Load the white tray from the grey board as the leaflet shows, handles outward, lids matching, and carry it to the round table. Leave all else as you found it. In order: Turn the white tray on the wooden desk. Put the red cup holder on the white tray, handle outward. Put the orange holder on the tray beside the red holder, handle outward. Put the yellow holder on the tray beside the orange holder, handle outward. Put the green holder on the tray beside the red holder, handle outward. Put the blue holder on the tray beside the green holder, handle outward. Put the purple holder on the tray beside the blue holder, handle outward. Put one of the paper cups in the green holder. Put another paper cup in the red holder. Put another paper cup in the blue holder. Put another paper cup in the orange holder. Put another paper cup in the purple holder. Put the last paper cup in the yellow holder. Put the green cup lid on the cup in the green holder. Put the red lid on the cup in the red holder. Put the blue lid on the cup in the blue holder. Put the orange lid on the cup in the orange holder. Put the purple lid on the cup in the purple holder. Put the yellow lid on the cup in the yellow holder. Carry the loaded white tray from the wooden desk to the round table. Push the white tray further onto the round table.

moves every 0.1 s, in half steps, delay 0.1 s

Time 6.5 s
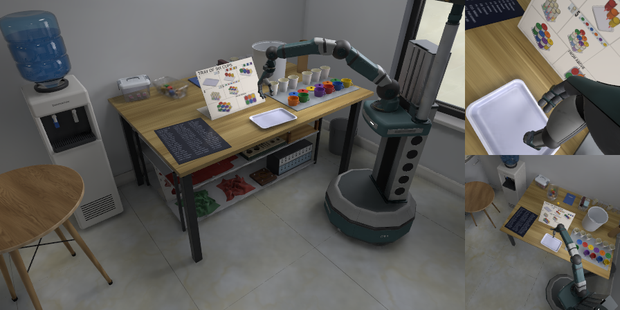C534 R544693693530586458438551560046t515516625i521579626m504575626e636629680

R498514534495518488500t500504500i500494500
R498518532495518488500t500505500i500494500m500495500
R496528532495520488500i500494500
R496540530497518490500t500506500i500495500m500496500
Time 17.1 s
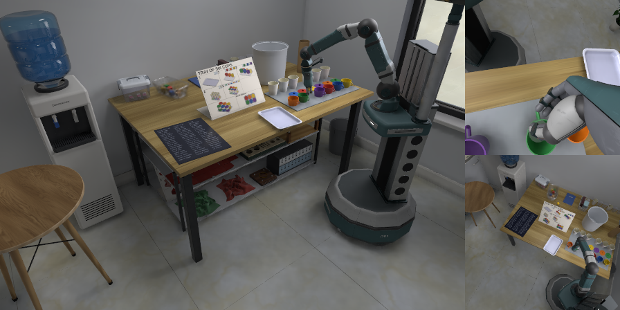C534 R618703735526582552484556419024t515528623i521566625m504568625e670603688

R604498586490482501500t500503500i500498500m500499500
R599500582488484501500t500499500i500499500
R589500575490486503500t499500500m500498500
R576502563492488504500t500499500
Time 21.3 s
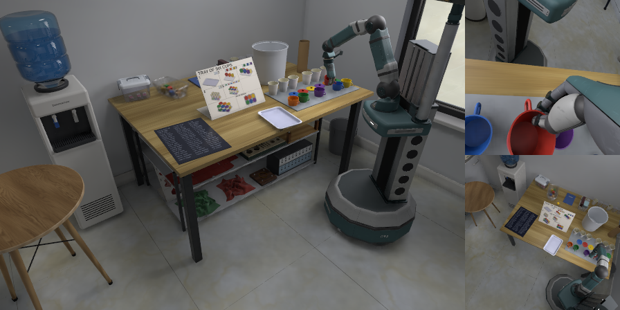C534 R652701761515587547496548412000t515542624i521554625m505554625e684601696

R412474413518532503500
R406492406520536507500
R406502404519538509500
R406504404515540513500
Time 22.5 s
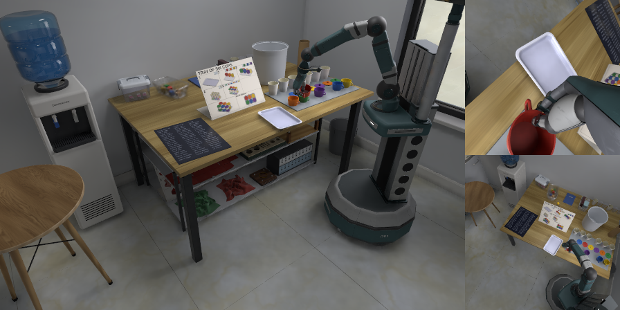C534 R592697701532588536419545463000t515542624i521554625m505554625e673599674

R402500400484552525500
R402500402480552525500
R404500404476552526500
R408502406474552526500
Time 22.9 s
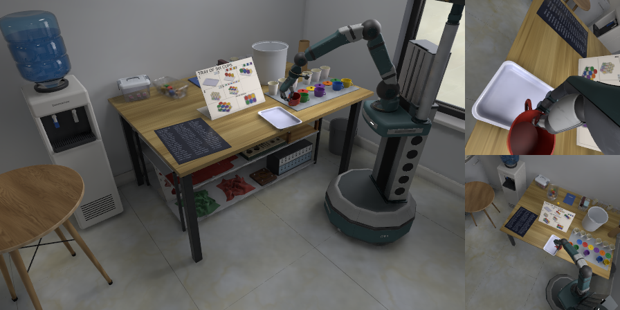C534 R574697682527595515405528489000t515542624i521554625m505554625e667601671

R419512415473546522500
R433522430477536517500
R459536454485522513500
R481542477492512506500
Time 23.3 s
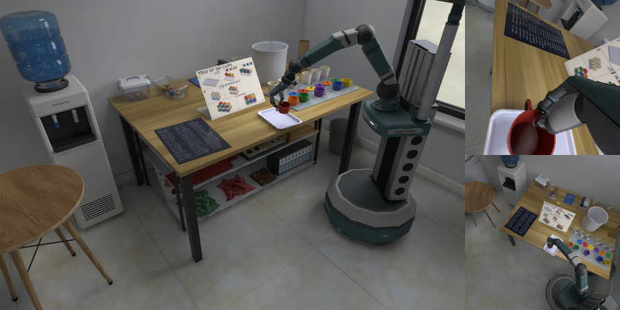C534 R557701665514599491402515515000t515542624i521554625m505554625e658606667

R494530492
hold
R500502498500500502500
hold
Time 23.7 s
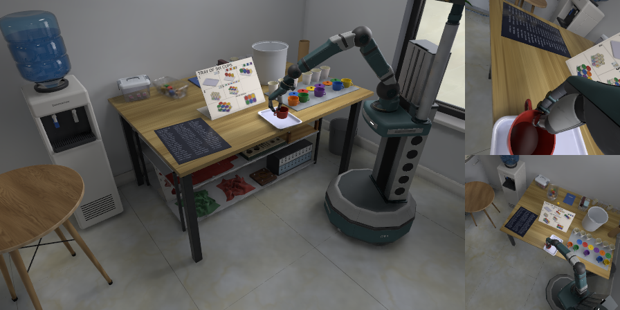C534 R556705664512599489402514517000t515542624i521554625m505554625e656607666

hold
R500510504496506498500
R499520508494512496500
R499538508t502514495i499489496m500495498
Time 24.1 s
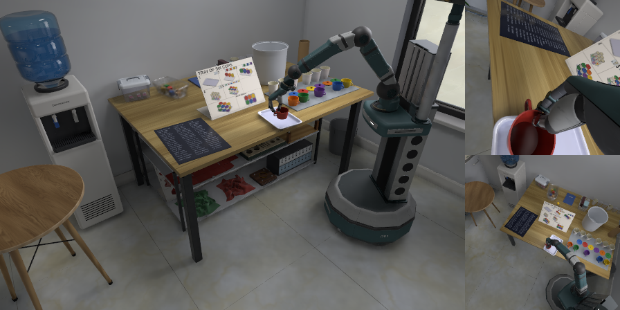C534 R556707664513598487403515520000t515542624i521554625m505554625e656608666

R498550504498504500500
R500548502
R500538500
R502532500
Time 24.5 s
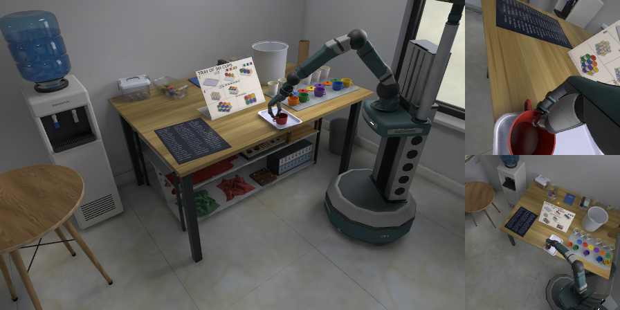C534 R556717665513598485404516523000t516542624i522554625m505554625e650611667

R502526500t502511496i499492497m500496498
R500514502t501504499i500497499m500499500
Rt500499500i500501500m500501500
R500502500t500497500i500503500m500503500
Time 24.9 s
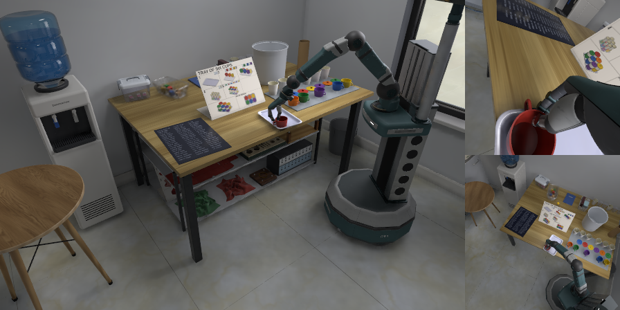C534 R556720665513598485404516523000t516541625i522555626m505555626e649613667

Rt500495500i500505500m500505500
R500500500t500488500i500510500m500510500
Rt499490500i500507500m500506500
Rt499493500
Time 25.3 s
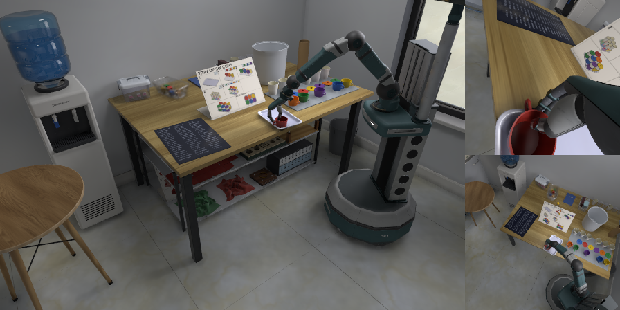C534 R556720665513598485404516523016t515532625i522563626m505563625e649613667

Rt500498500
hold
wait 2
R500480500
R500456500
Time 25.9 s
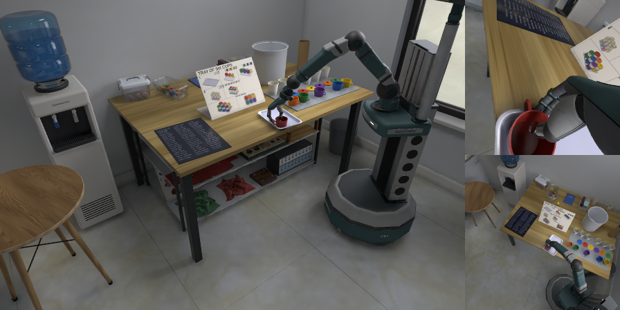C534 R556719665513598485404516523019t515530625i522564625m505563625e650612667

R502434502500498498500
R504424508504494496500m500501500
R518440531517472489500
R532464558529446480500t500499500
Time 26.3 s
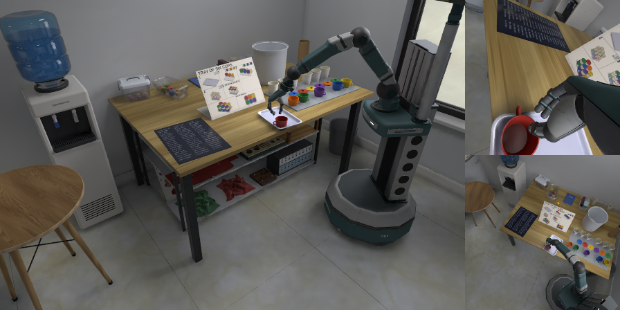C534 R558705668517598492403518515019t515530625i522564626m504564625e656608668

R541486572532432474500
R545498577530426472500i499501500
R549502579526422470500
R549504581522422471500t500499500m500501500
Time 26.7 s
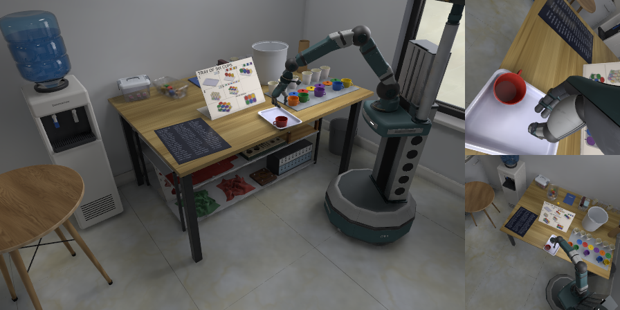C534 R568703685531591528413538470020t515529625i521564626m504564625e656608672

R551504583516422471500i500501500
R551502585512420471500t500499500
R554502587506420472500m500501500
R554502587502422472500t500499500i500501500
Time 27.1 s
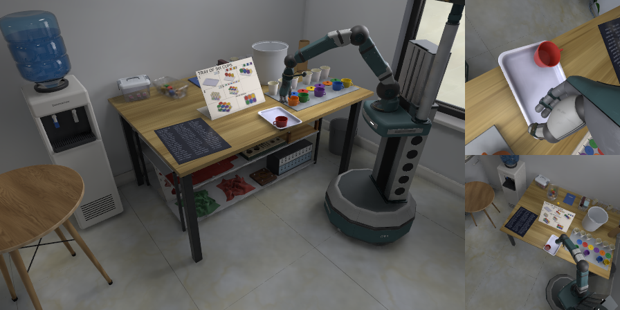C534 R578703704524581553452557433022t515528625i521565626m504565626e656608677

R549502579497430476500
R542504569495442480500
R531512550493458486500
R520520531495474490500
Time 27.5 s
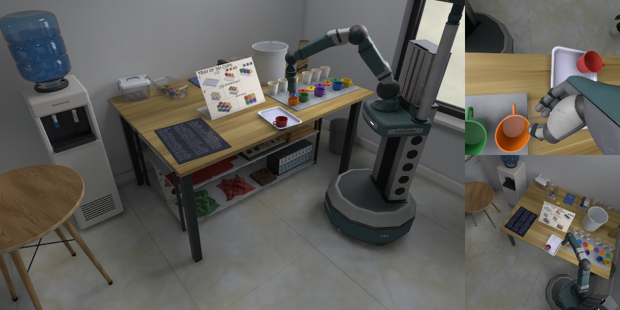C534 R587704719510580558494559420023t515527625i521566626m504566626e656610683

R509514513498488496500
R502506504
R500500498500500500500
hold
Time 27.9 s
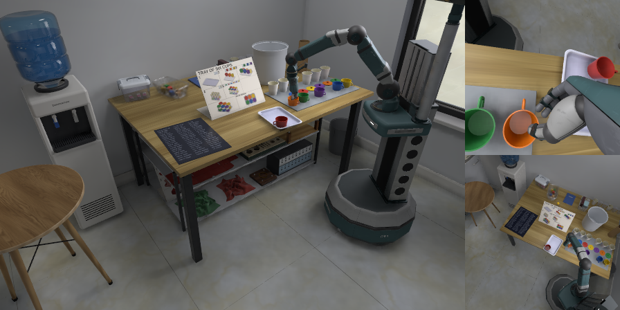C534 R588706721508581558499558419023t515527625i521566626m504566626e656610684

R500504500
R504518502
R506534502t500501500i500499500
R504544502
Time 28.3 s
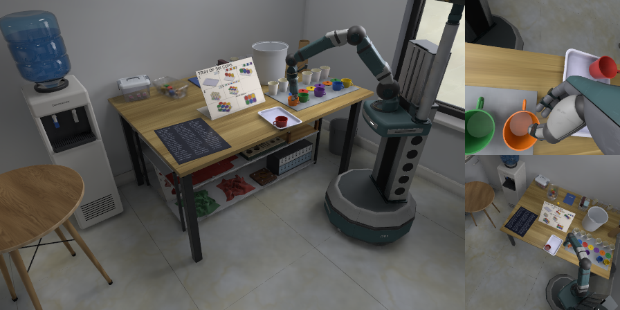C534 R589710721508581558499558419023t515528625i521566626m504566626e655611685

R502546500m500499500
R500538500t500505499i500497499m500498499
R500526500t500501500i500499500m500499500
R502514500t501507498i500496499m500498499
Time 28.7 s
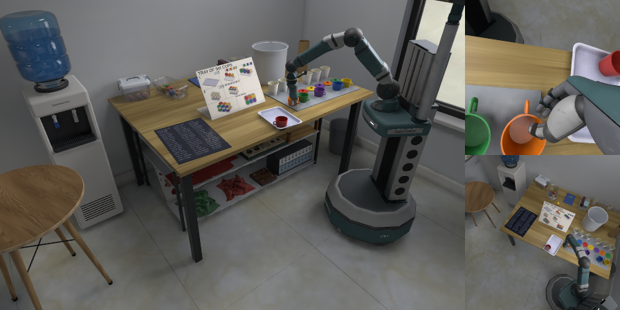C534 R589718721509581558499558419018t515531624i521564625m504564625e652614686

Rt501511497i500493498m500497499
Rt500499500i500501500m499500500
Rt500501500i500499500m500499500
Rt500505499i500497500m500498500
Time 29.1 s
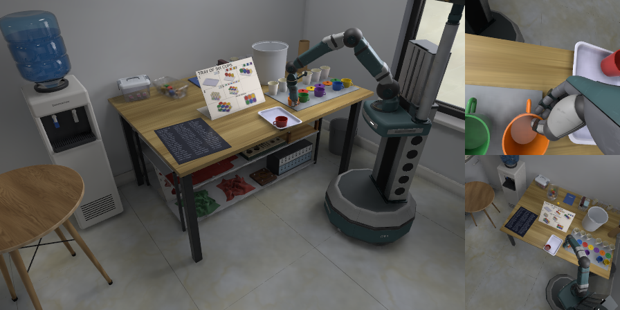C534 R589718721508581558499558419013t515534623i521562625m504563625e652614686

Rt500500501i500498501m500496501
Rt499500502i500498501
R500502500t499499502i500498501m500496501
Rt500502501i500495500m500494500
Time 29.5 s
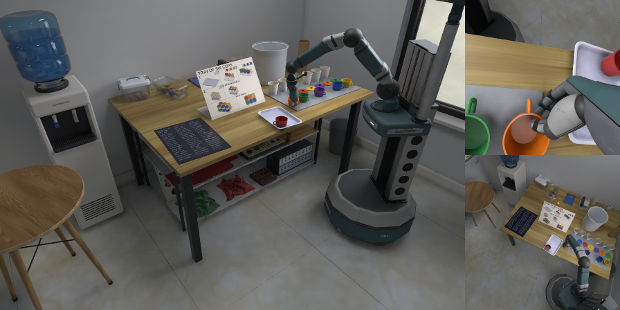C534 R589718721508581558499558419009t515535624i521559625m504560626e652614686

Rt500506500i500494500m500494500
Rt500506500i500494500m500494500
Rt500503499i500498499m500499499
Rt501508497i500495497m500498498
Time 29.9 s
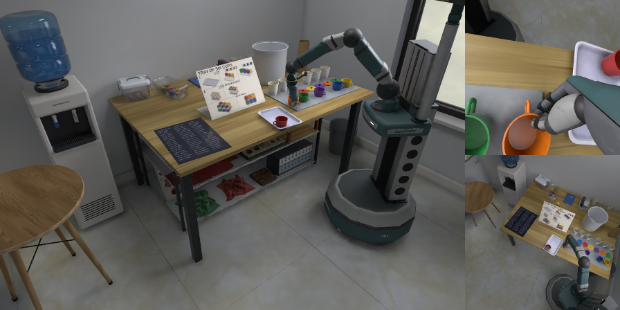C534 R589719721508581558499558419000t515539625i521554626m504554626e652614686

Rt501513494i499492496m500496497
Rt502515494i499491496
Ri499490497m501494498
Ri500490496
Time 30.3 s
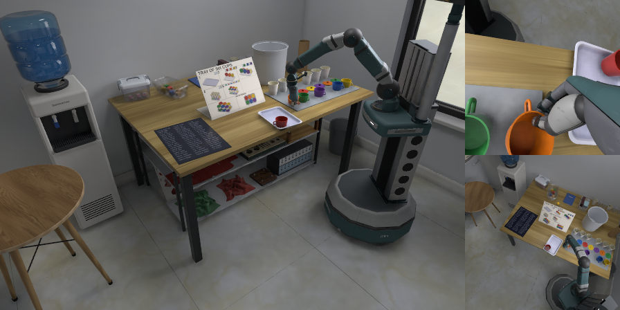C534 R589719721508581558499558419000t515542623i521554625m504554625e652614686

R500496500
R500478500t501513495
R500456500
R498430498500502500500
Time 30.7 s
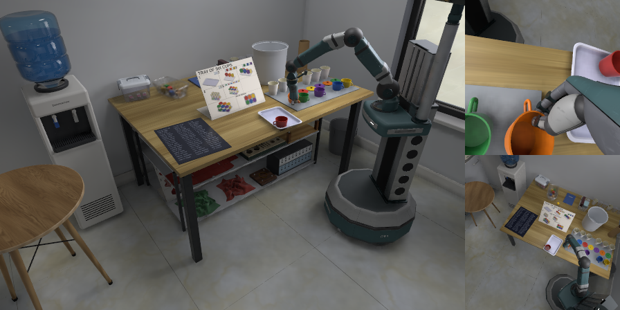C534 R589714721508581558499558419000t515541624i522553625m505553625e653612685

R494414494502508502500
R475422478504526508500
R453444459507548514500
R439472450505560520500
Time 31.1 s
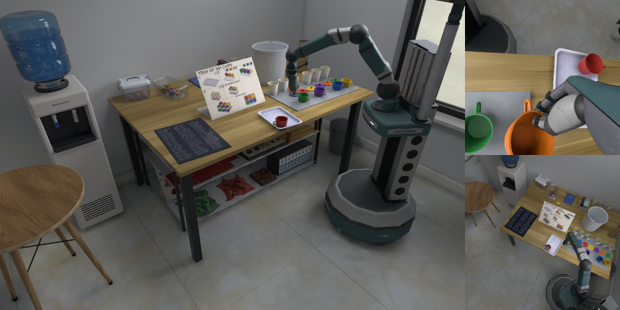C534 R584698716515580558480560423000t515541624i522553625m505553625e657609681

R437492448503566524500
R437500448500568524500
R437500448496566524500
R439500448494566526500
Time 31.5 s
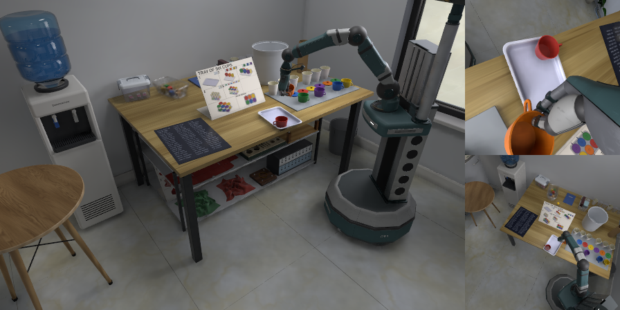C534 R572697706527583549441555440000t515541624i522553625m505553625e654610679

R441500450490566527500
R441498452486566527500
R443498451482566527500
R445500451480564527500
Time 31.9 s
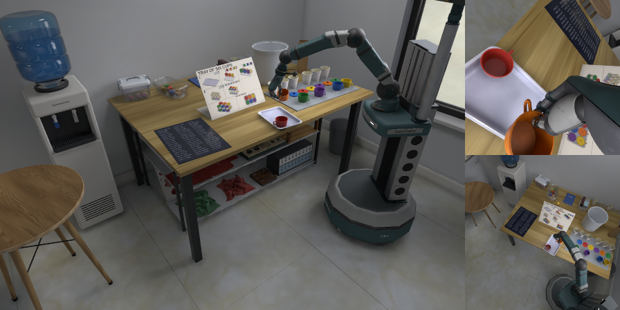C534 R558697693529593523408534479000t515541624i522553625m505553625e652611675

R447502451478560527500
R451510457478554525500
R462522464479546521500
R477536477485528515500
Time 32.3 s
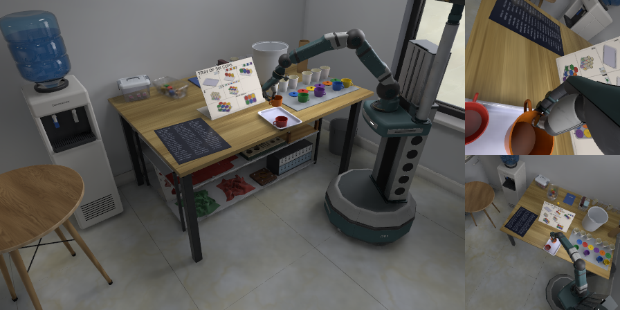C534 R547699683517599498402517514000t515541624i522553625m505553625e650612673

R489542489493514508500
R496528496
Rt502513495m500495497
R500502500
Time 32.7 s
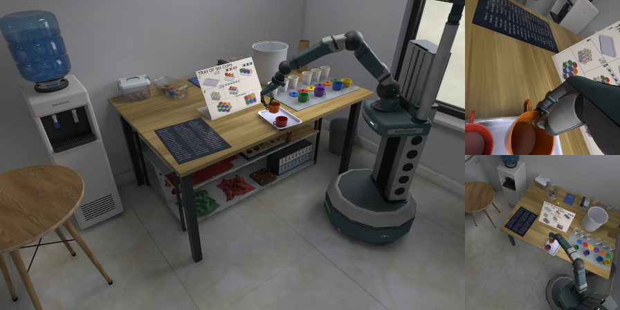C534 R546705682513599493403514519000t516541624i522553625m505553625e648614672

hold
hold
hold
R502520502500502500500
R502542504498504500500
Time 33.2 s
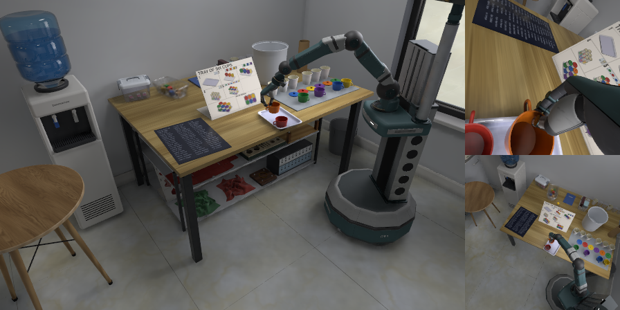C534 R546705682513599493403514519000t516541624i522553625m505553625e648614673

R502554504498506500500
R502550504498504500500
R502544502
R500532500500502500500t501510497i499493497m500496498
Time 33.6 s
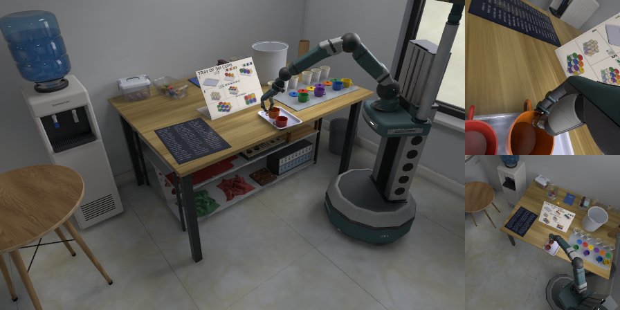C534 R546716682513599492404514522000t516541624i522553625m505553625e644617673

R500518500t500503499i499498499m500499499
Rt500499500i500501500m500501500
R500498500500500500500t500497500i500503500m500503500
R500498500t500495500i501505500m500505500
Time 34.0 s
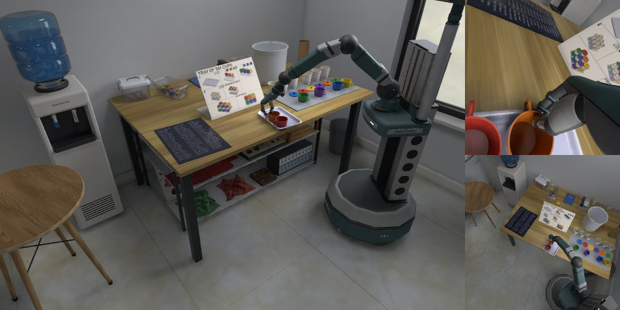C534 R546720682513599491404514523000t516540624i522554625m505554625e643618673

Rt500490500i500509500m500509500
Rt500492500
Ri499505500
hold
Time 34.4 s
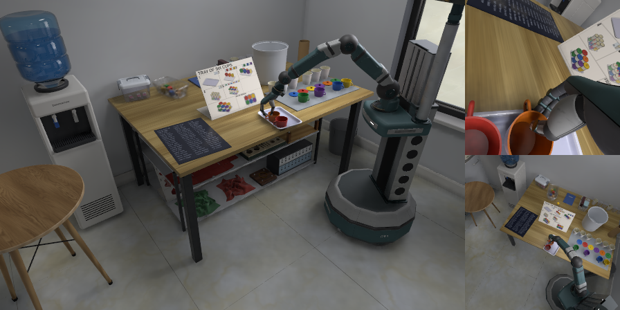C534 R546719682513599491404514523016t515531624i522563625m505563625e643618673

hold
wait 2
R500478500
R502452502
R508428505502498498500m499500500
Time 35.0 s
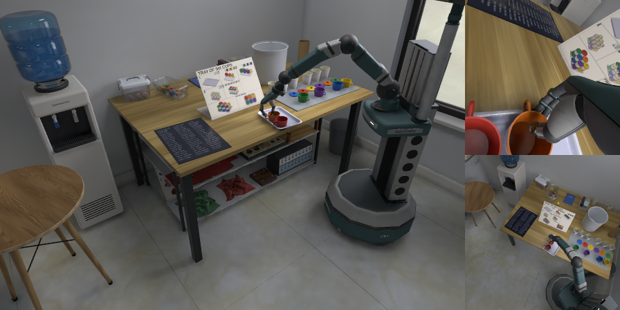C534 R546718682513599491404514523018t516530624i521563625m505564625e644618673

R519422513506492496500
R552444537513478489500
R588476563521464483500
R603494574523458481500
